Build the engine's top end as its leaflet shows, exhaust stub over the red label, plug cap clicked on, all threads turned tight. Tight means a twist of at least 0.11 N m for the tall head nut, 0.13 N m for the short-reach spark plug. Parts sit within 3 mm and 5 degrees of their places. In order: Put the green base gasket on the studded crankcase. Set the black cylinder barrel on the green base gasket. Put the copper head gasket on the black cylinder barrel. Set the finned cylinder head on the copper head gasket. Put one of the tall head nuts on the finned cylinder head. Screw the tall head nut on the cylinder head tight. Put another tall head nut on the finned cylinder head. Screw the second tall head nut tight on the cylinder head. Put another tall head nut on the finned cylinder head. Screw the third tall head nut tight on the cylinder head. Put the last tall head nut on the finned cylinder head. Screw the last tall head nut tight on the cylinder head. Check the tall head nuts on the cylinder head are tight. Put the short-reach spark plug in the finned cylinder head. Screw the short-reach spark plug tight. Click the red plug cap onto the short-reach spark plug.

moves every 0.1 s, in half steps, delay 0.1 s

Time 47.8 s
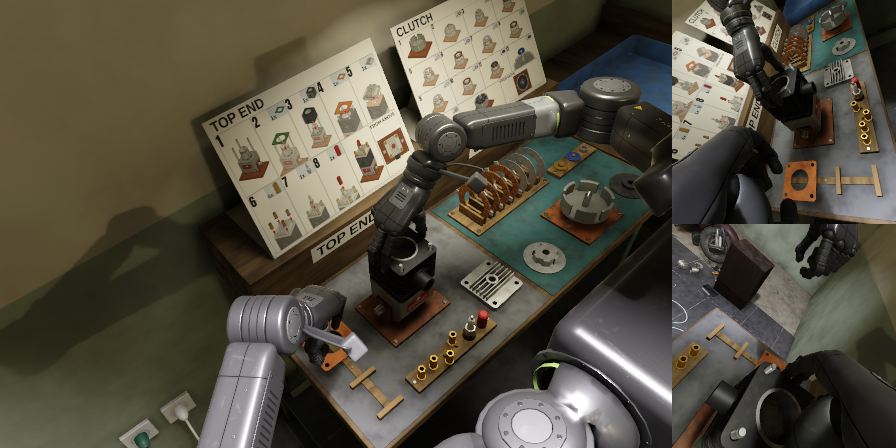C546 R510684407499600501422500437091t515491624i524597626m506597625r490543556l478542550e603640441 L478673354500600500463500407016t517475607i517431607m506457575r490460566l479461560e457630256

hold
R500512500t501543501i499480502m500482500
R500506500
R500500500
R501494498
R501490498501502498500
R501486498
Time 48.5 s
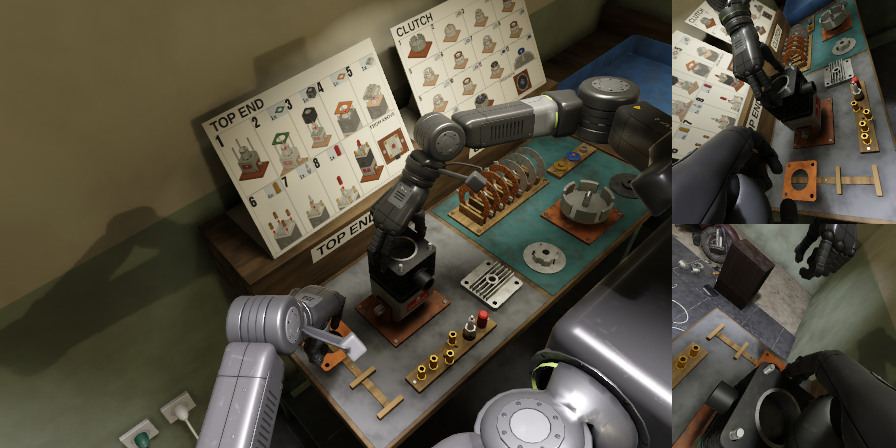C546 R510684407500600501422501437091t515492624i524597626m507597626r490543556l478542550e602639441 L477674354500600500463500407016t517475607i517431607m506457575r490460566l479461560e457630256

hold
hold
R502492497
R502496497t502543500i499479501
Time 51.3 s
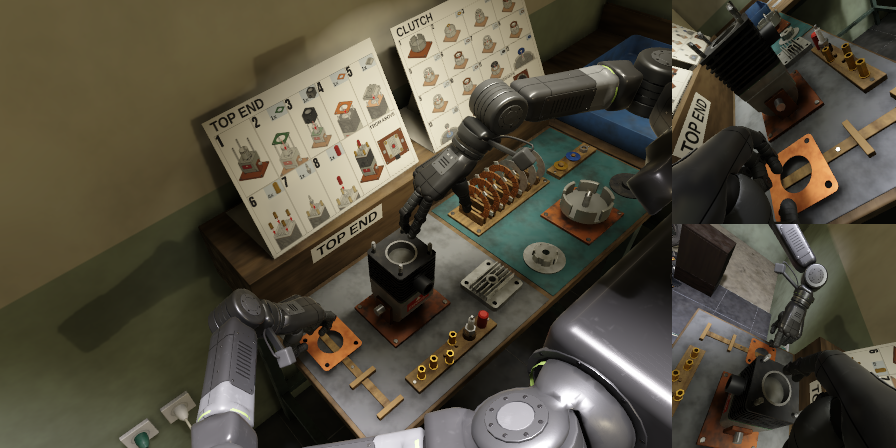C546 R530670412499600502406500466096t515487623i524606624m507606625r490539563l479539558e626630443 L465719381505600502423505437016t517475607i517431607m506457575r490460566l479461560e453654294

R613516525498568499500r500501502 L501506498502502501500
R598544524497572498500
R578574520495572496500
R549600513497570495500
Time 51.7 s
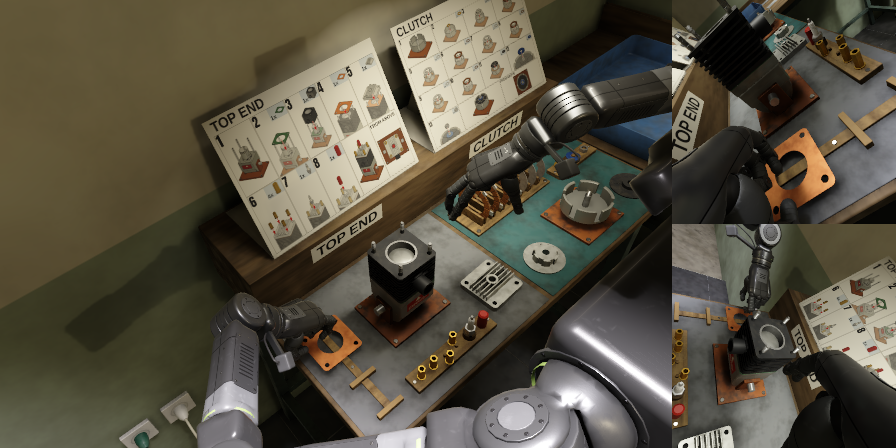C546 R551673416500600500401500510096t515487623i524606624m507606625r490540566l478539559e651630437 L464722381504600503421505438016t517475607i517431607m506457575r490460566l479461560e454656295

R527612508498568496500e493546499
R510618500501564498500e464554510
R502616497503558500500 L498498499
R501612496504550501500
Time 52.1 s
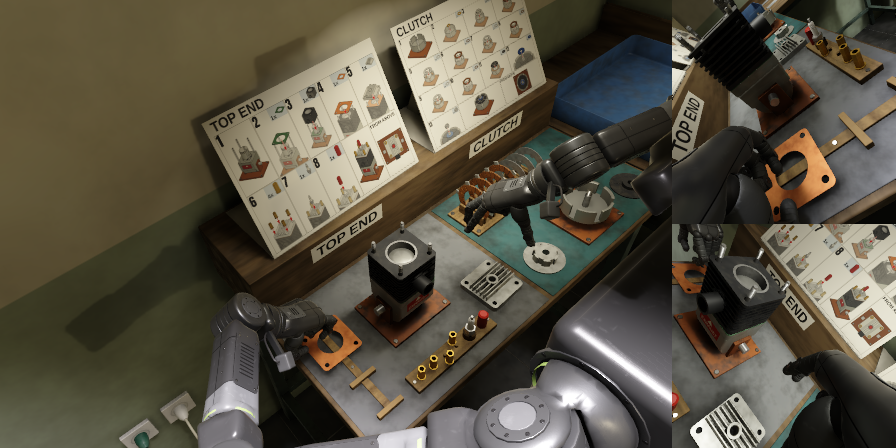C546 R558693419502600498415503552096t515487623i524606624m507606625r490540566l478539559e652638435 L464722382504600503421505438016t517475607i517431607m506457575r490460566l479461560e454656295

R502604497503542502500
R504580495503528502500
R505554494503518502500
R502524497
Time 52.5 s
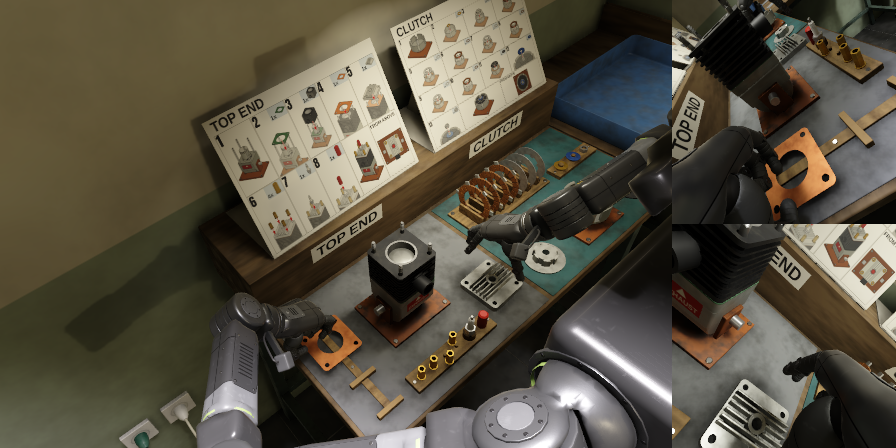C546 R559713418501600499433502574096t515487623i524606624m507606625r490540566l478539559e645651435 L464722382504600503421505438016t517475607i517431607m506457575r490460566l479461560e453656295

hold
hold
hold
Rt500506501i500495501m500494500 L501510498
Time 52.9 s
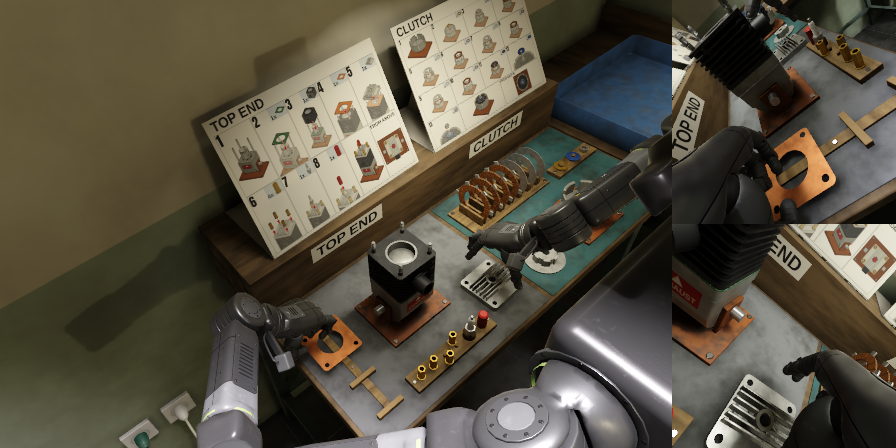C546 R559717418500600500435500576096t515487623i524606624m507606625r490540566l478539559e644654435 L464722382504600503421505438016t517475607i517431607m506457575r490460566l479461560e453656295

Rt500511501i500489501m500488500 L502522501
R501500498t500513501i500488500m500487500 L503536500e504510511
Rt501511501i500489500m500488500 L502540501
Ri500489500m500488500 L501534498
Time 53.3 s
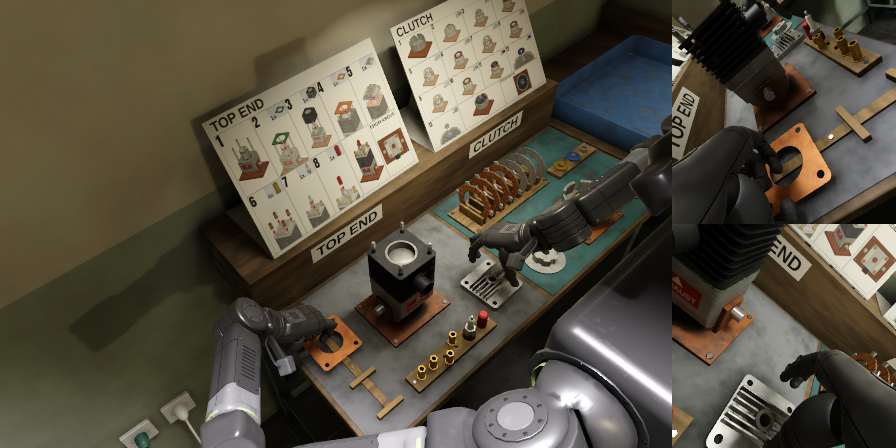C546 R559717418500600500435500576080t514498624i523593625m507593625r490540566l478539559e644654435 L464727382504600503421505438016t517475607i517431607m506457575r490460566l479461560e454657296

Ri500494500m500495500 L501524498
Rt500502498i500495500m500495500
Rt499507499i500497500
Rt500507500i500495500m500494500r500500499
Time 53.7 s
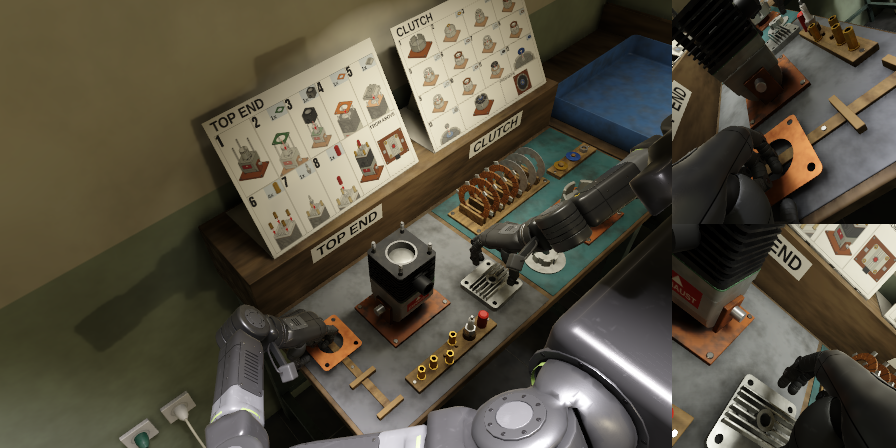C546 R559717418500600500435500576065t515505625i523584625m507585625r490540566l478539559e644654435 L464732382504600503421505438016t517475607i517431607m506457575r490460566l479461560e455659297

Rt500501500i500499500m500499500r500500501
Rt500503500i500499500m500499500r500500501
Rt500501500i500501500m500502500 L501498498t500495500i500504501
hold
Li500505500
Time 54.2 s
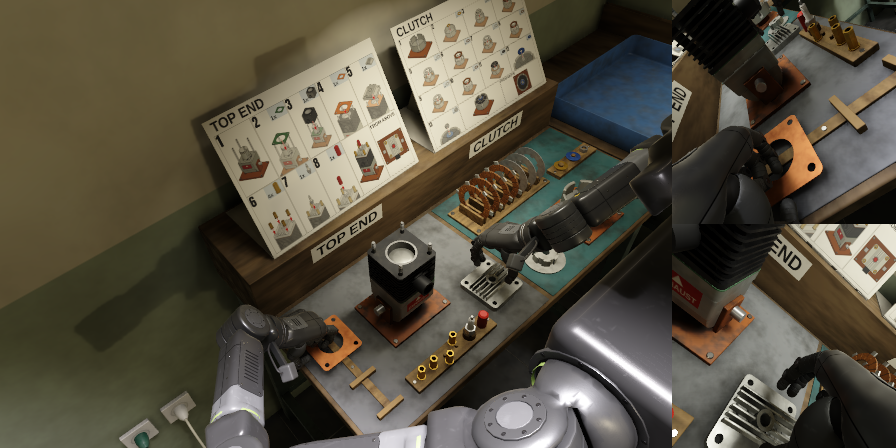C546 R559717418500600500435500576057t515510624i523582625m507582625r490540567l478539559e644654435 L464731382504600503421505438015t517474607i517432607m506457575r490460566l479461560e455659297

Li501505500
Li501505500
Lt500503500i500501500
Lt500500499i500502499m500500499l500500499
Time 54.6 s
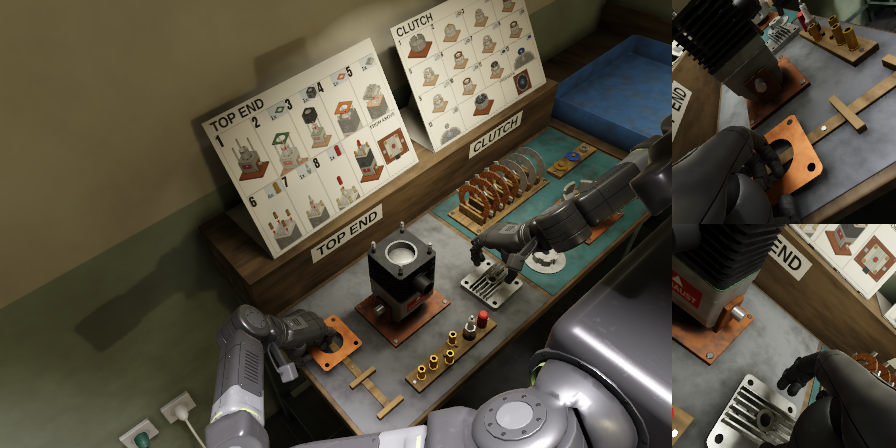C546 R559717418500600500435500576057t515510624i523582625m507583625r490540567l478539559e644654435 L464731382504600503421505438008t517470607i518438608m506457575r490460566l479461560e455659297

Lt500497498i500503498m500500497r500500497l501500497
L501492498t501497498
L501482498t501496499i501504498m500500497r500500497l501500497
L501462498m500500497r500500497l500500497
L500436500m500500497r500500497
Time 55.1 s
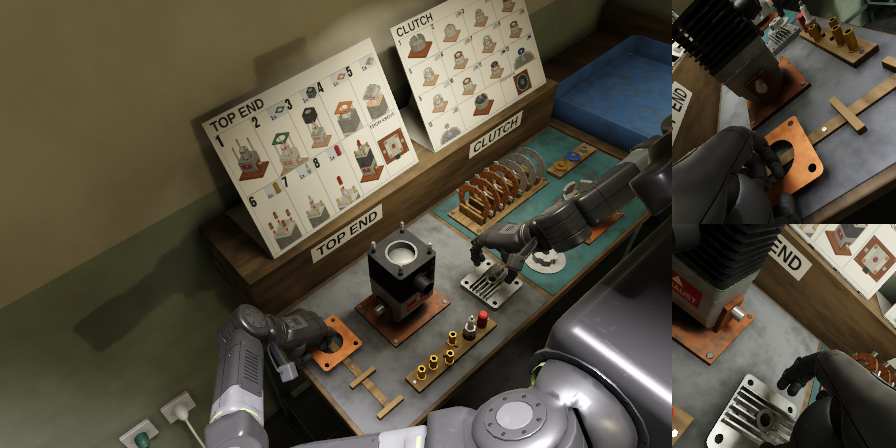C546 R559717418500600500435500576057t515510624i523582625m507583625r490540567l478539559e644654435 L464731382504600503421505438007t518469605i518438608m506456571r490460563l479461557e455659297

L500408500i501505498m500500497r500500497l500500498
L503388500m500500497r500499498l500499498
L503376500m500500497e484446482
L504370501e484444488
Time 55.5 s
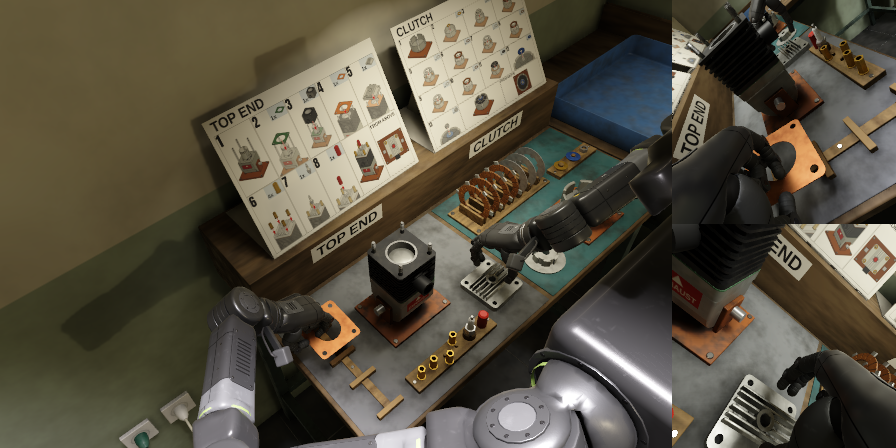C546 R559717418500600500435500576057t515510624i523582625m507583625r490540567l478539559e644654435 L464716382504600503421505438006t518468606i518438608m506456568r490460559l479460554e452653294

L513374505m500499498r499499499l500499499e487446497
L529378512
L550392524
R503500500 L571408535t499499499r500499499
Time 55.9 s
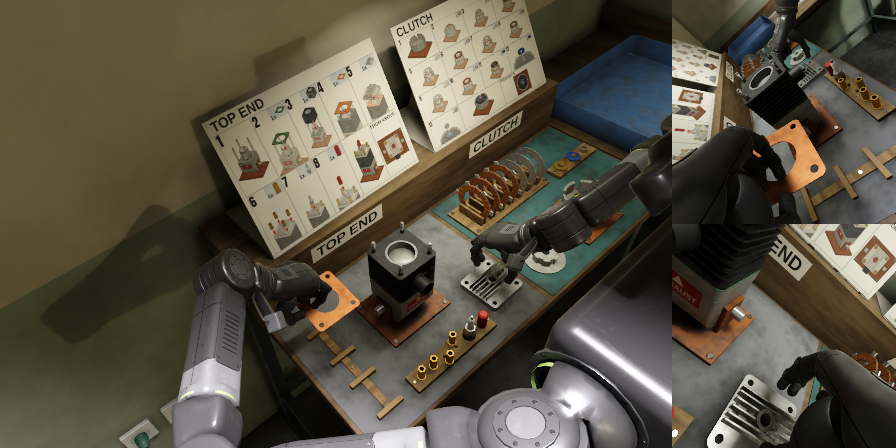C546 R559717417500600500435500576057t515510624i523582625m507583625r490540567l478539559e644654435 L466692383504600503422505438006t518468606i518438608m506456565r490459558l478459553e450643293

L588430546
L601448553
L608464557e507486572
L608474557e510486571
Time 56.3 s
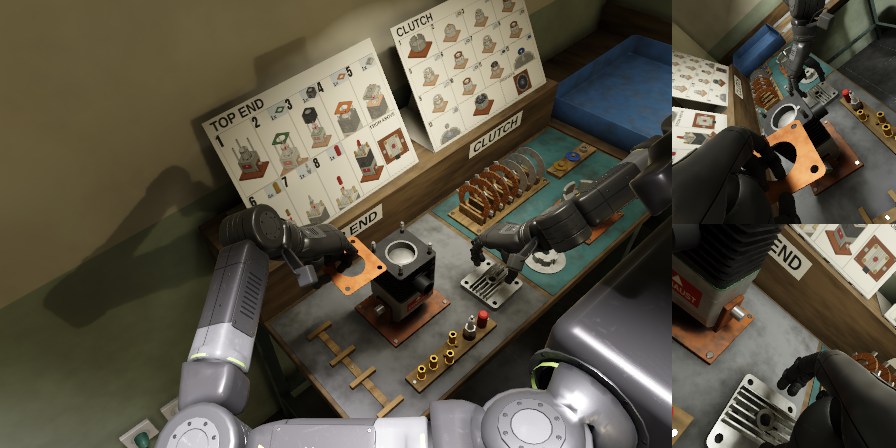C546 R559717418500600500435500576057t515510624i523582625m507583625r490540567l478539559e644654435 L481678391504600503421505438007t518468606i518438608m506455565r490458558l478459552e450639302

L599486549e513488568
L579502539
L550516524501500498500
L525524510
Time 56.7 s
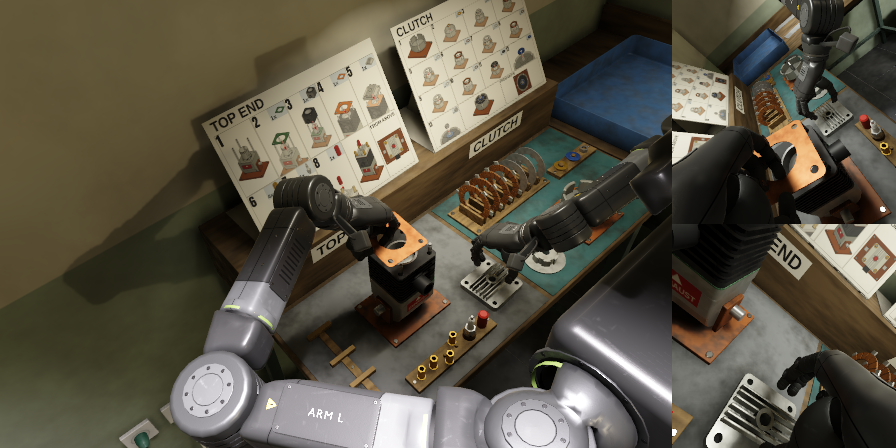C546 R559717418500600500435500576057t515510624i523582625m507583625r490540567l478539559e644654435 L499675401504600502421504438007t518468606i518438608m506455565r490458558l478459552e452637315

L507520501
hold
hold
hold
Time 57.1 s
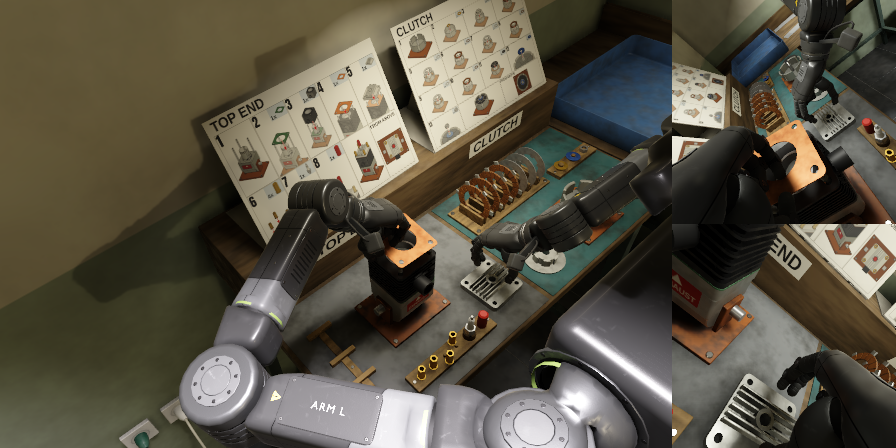C546 R559717418500600500435500576057t515510624i523582625m507583625r490540567l478539559e645654435 L503679403504600503421505438007t518468606i518438608m506455565r490458558l478459552e453639317

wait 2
L500498497
hold
L498498496
L500498497
hold
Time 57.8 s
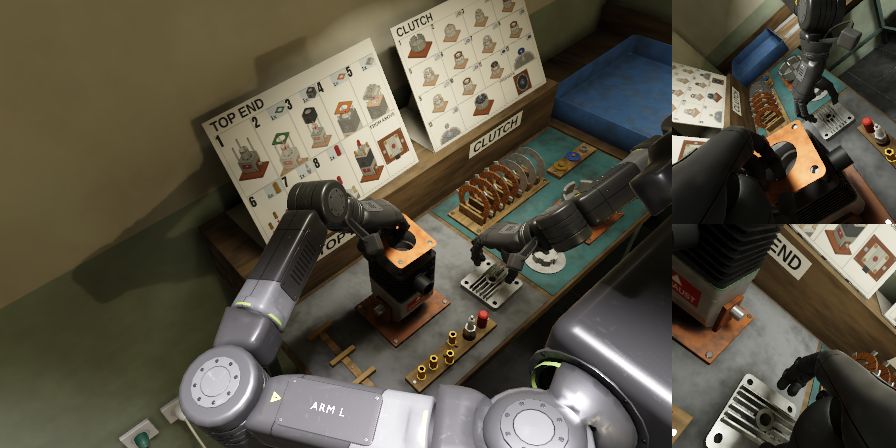C546 R559717418500600500435500576057t515510624i523582625m507583625r490540567l478539559e645654435 L502679403504600503421505438007t518468606i518438608m506455565r490458558l478459552e453639316

hold
L500500497498500493500
L500502497494500485500
L498504499492500481500
L498502499491500483500
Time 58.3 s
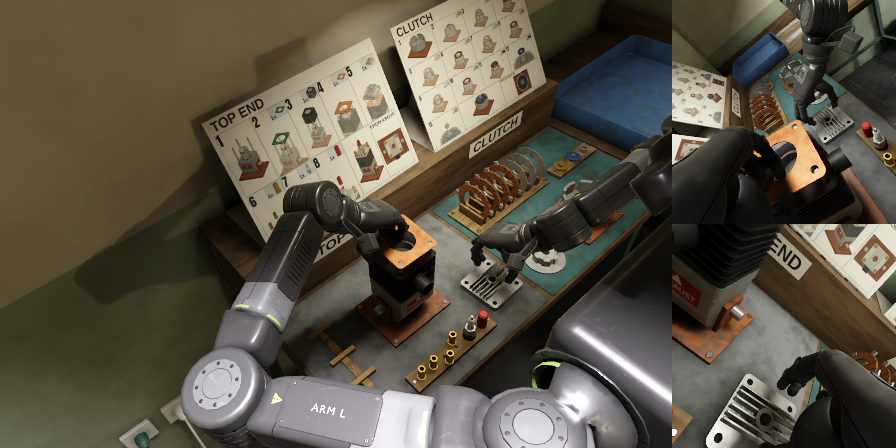C546 R559717418500600500435500576057t515510624i523582625m507583625r490540567l478539559e645654435 L502680402510599500422508438007t518468606i518438608m506455565r490458558l478459552e453640316

L500502497494500488500
hold
hold
hold
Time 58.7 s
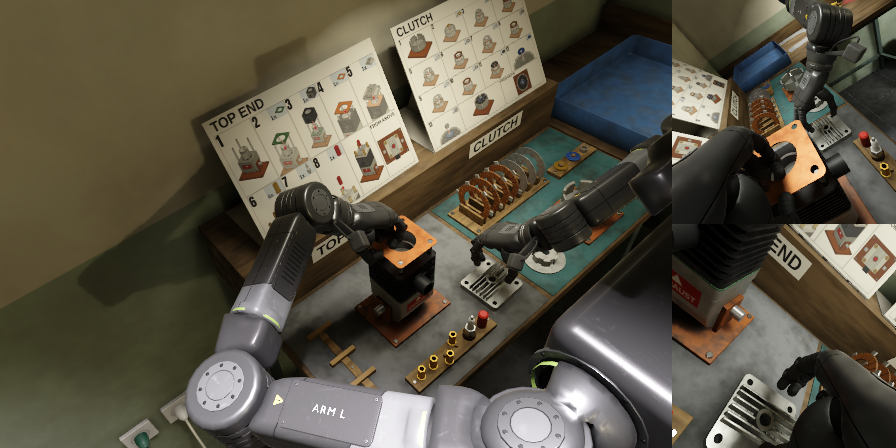C546 R559717418500600500435500576057t515510624i523582625m507583625r490540567l478539559e645654435 L503681402517598497423512438007t518468606i518438608m506455565r490458558l478459552e454643317

L501498498t499500500i501506496
L501500498498500499500
L501502498
L502506497
L502508497
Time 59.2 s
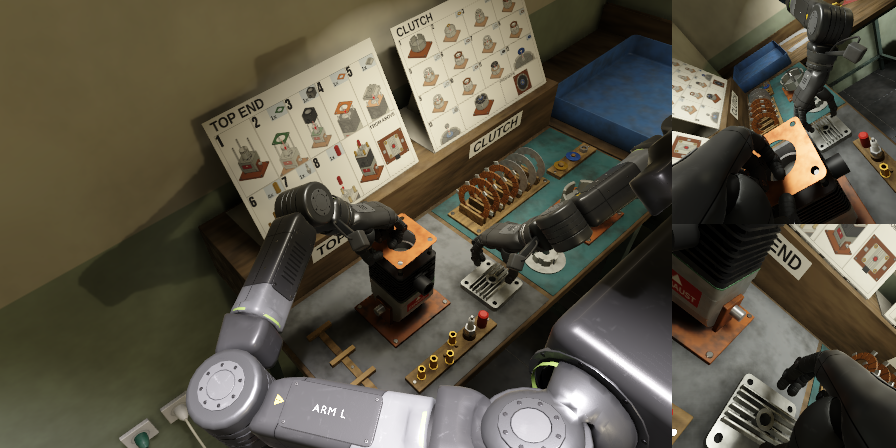C546 R559717418500600500435500576057t515510624i523582625m507583625r490540567l478539559e645654435 L503681403518598496423511438007t517469607i518439608m506455565r490458558l478459552e454643317

L501510496
L500508497
L500506497
hold
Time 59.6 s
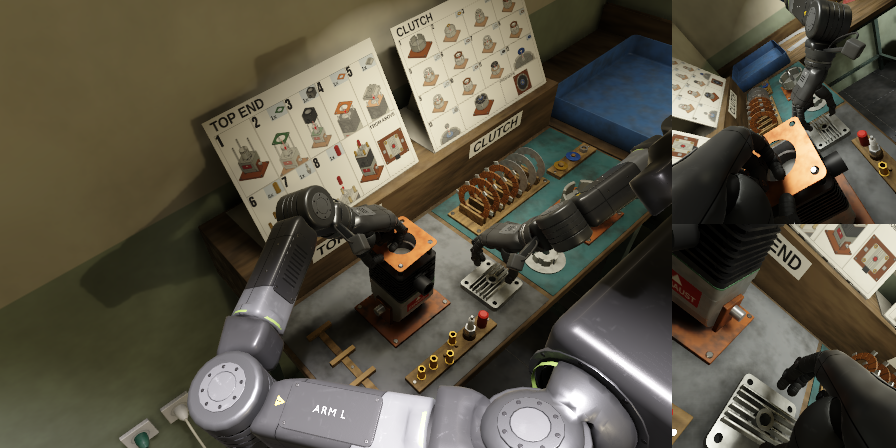C546 R559717418500600500435500576057t515510624i523582625m507583625r490540567l478539559e645654435 L503683402518598496423511438007t517469607i518439608m506455565r490458558l478459552e454644317

hold
hold
L500492497
L500484497
L500480497
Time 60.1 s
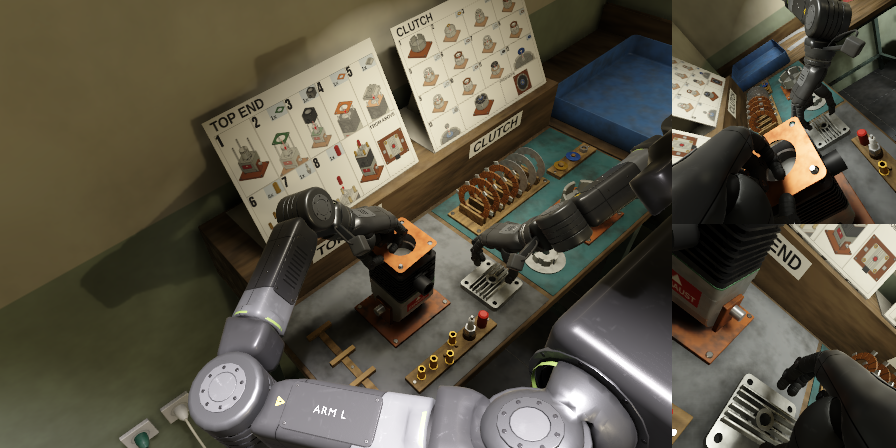C546 R559717418500600500435500576057t515510624i523582625m507583625r490540567l478539559e645654435 L503684402518598496423511438007t517469607i518439608m506455565r490458558l478459552e454644317

L500480497
L501486498
hold
hold
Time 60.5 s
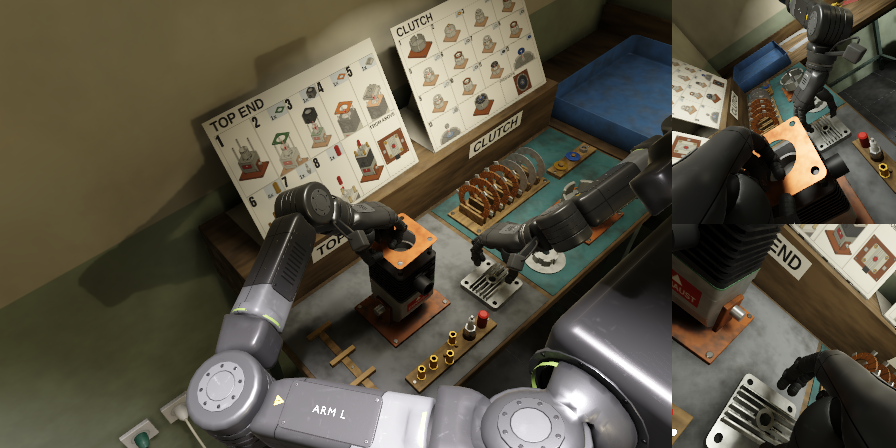C546 R559717418500600500435500576057t515510624i523582625m507583625r490540567l478539559e645654435 L503680402518598496423511438007t517469607i518439608m506455565r490458558l478459552e454643317

Lt500498499
hold
L501498496498498503500
L501498498497498508500
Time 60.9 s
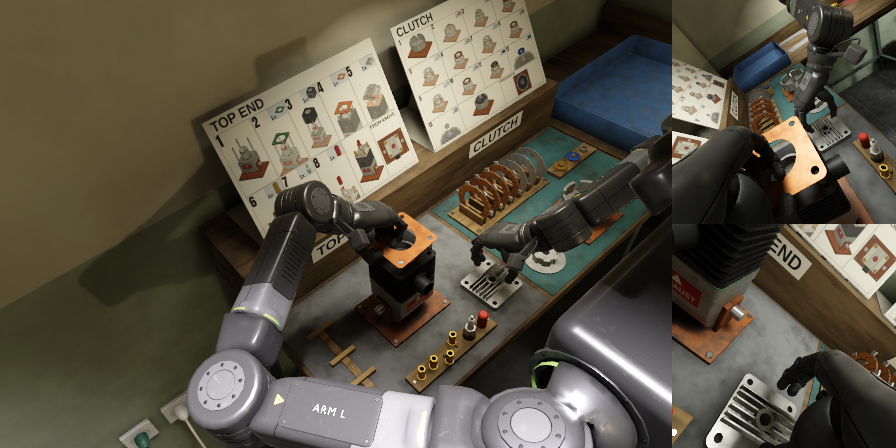C546 R559717418500600500435500576057t515510624i523582625m507583625r490540567l478539559e645654435 L503680402518598496423511438007t517469607i518439608m506455565r490458558l478459552e454643317

L501498498493498512500
L502498501492500514500
L503498500493500512500
hold
